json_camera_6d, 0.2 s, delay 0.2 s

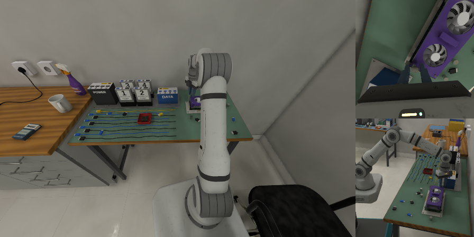R 100 -176 853, 0 68 73, 59 59 -55, 26. Camera 590, 0 -69 -72
{"arm": {"position": [0.100, -0.176, 0.853], "rotation": [0.808, -0.428, 0.405, 0.589, 0.591, -0.551], "gripper": 0.026}}

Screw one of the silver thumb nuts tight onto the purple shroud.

{"arm": {"position": [0.101, -0.176, 0.852], "rotation": [0.953, -0.220, 0.207, 0.302, 0.695, -0.652], "gripper": 0.000}}
